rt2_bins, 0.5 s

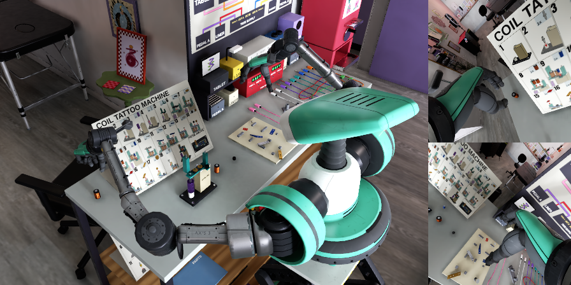R 470 -262 1198, 0 0 -100, 99 17 0, 96, tips 15 -12 123, 21 106 124, 4 106 125, -13 107 122, -28 104 102. L 676 317 1072, 3 0 -100, -100 0 -3, 31, tips 15 -24 124, 24 -70 126, 6 -70 125, -10 -40 66, -21 -39 60. Base. Camera -228 744 1950, 51 -57 -65, -74 -67 0

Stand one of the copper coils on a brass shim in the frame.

0 128 128 128 128 128 128 0 128 128 128 128 128 128 128 128 128 128 128 128 128 128 128 149 136 60 128 129 130 173 128 128 128 128 128 128 128 128 128 128 128 128 128 128 128 128 128 128
